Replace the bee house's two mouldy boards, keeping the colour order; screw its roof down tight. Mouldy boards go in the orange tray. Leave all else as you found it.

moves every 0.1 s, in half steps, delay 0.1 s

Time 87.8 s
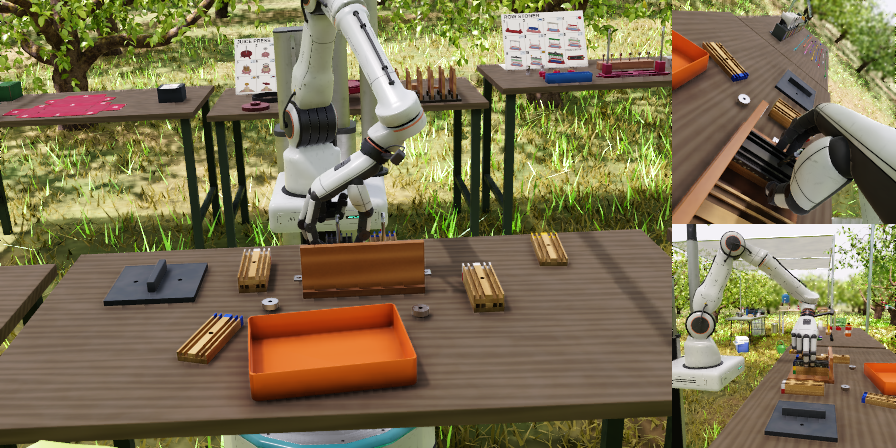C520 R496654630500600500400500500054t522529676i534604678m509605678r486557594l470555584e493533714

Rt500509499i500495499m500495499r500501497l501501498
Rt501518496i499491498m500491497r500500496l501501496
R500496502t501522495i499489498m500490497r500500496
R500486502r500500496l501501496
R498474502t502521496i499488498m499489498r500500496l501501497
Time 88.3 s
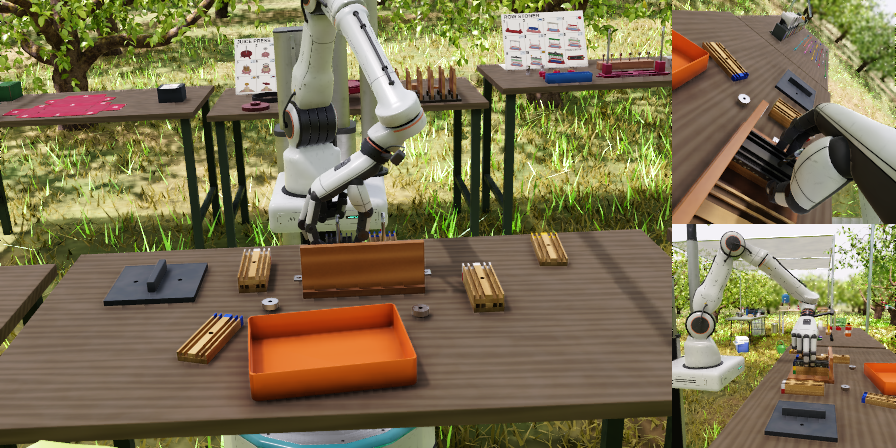C520 R496654630500600500400500500051t522531676i534603678m509604677r486557590l470556581e493533714

R498458502r500500496l501501497
R498448502r500501496l500501497
R500444502
R500444502r499501496l500501497
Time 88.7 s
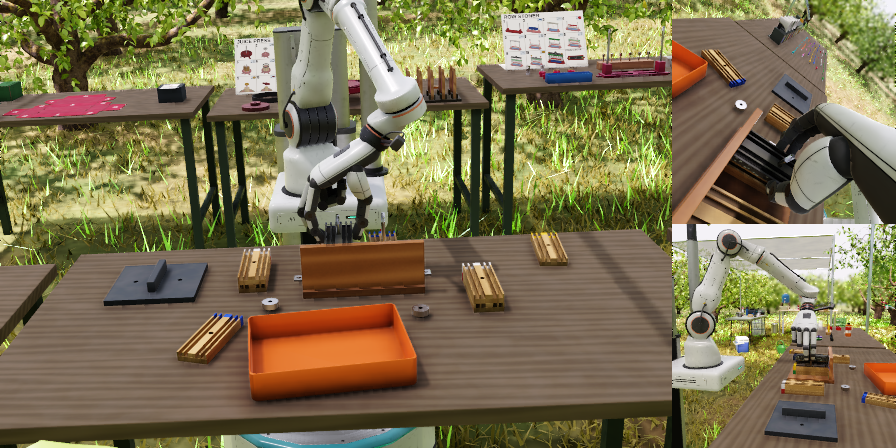C520 R496646630500600500400500500051t522531676i534603678m509603678r486557586l470557577e491532717

R500442502
R498446500m500489497r499501496l500501497
R498458502
R500474502
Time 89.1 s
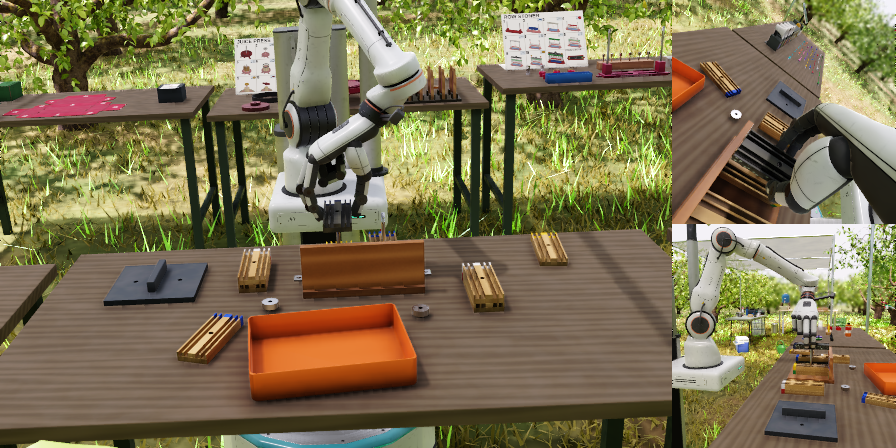C520 R496636630500600500400500500051t522531676i534603678m509603678r486558582l470559574e489530722

R500488502r500502499l500500499
hold
hold
hold
hold
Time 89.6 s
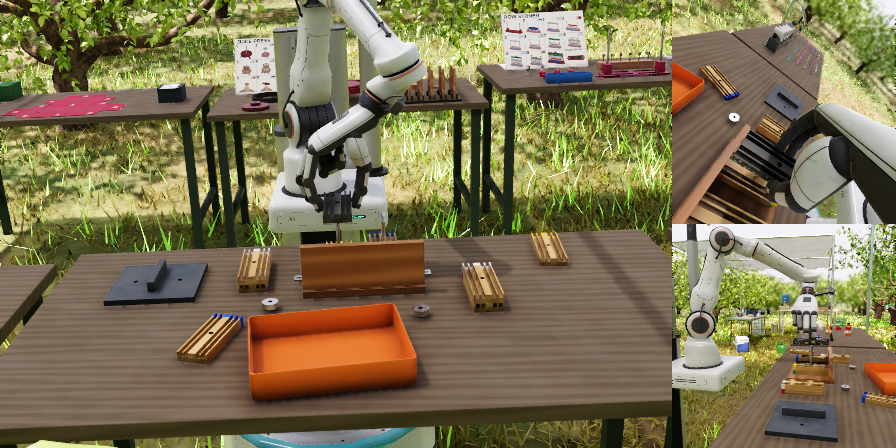C520 R496631630500600500400500500051t522531676i534603678m509603678r486560580l469559572e489530723

R499490492500496500500
R500482478500494500500
R503484450500488500500
R508494424500484500500
R511504404500480500500
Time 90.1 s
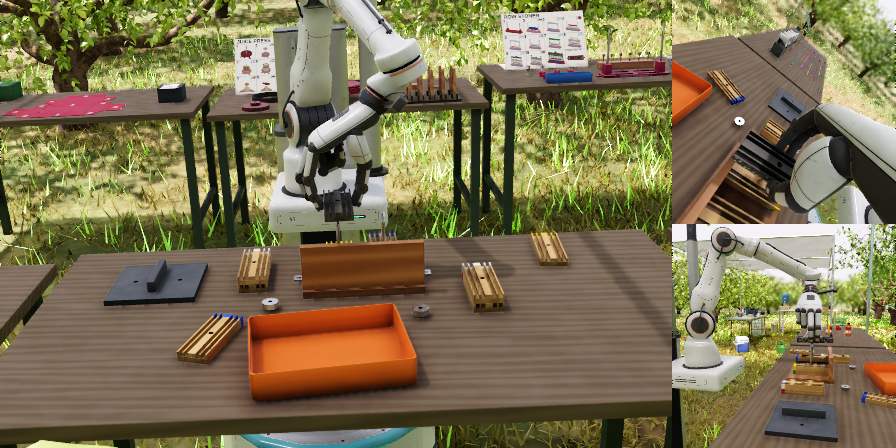C520 R497628624500600500400500494051t522531676i534603678m509603678r486560580l469559572e490531720

R511512396498478500500
R511516394496478499500
R511520394496478499500
R511524394496476499500
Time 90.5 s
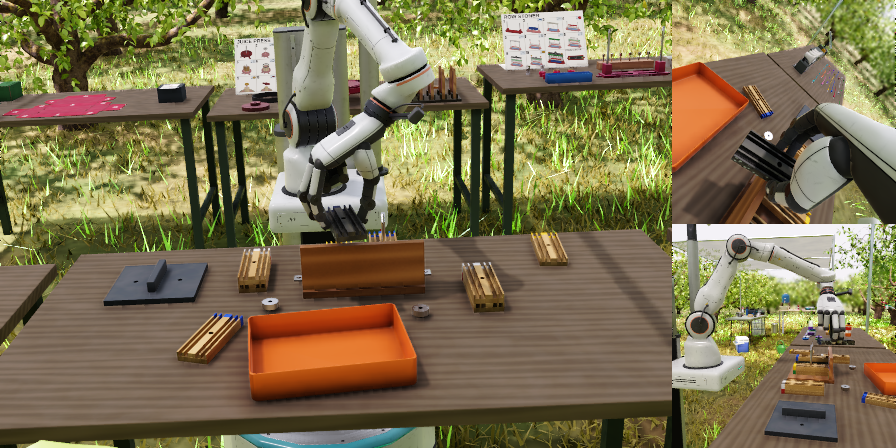C520 R499631602499600502402500479051t522531676i534603678m509603678r486560580l469559572e494537705

R511526396496476499500
R511526396496476499500
R511528396496478497500
R511532396496478497500
